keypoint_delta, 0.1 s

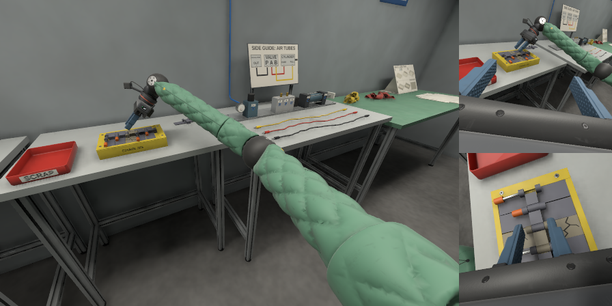R -421 286 728, -64 72 -28, -41 0 91, 35. L -499 126 219, 30 7 95, 95 1 -30, 110. Base. Camera 1230, 0 50 87, 100 -1 0

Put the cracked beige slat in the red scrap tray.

R501501508506499493500499490 L500500500500500500500500500 B500500500
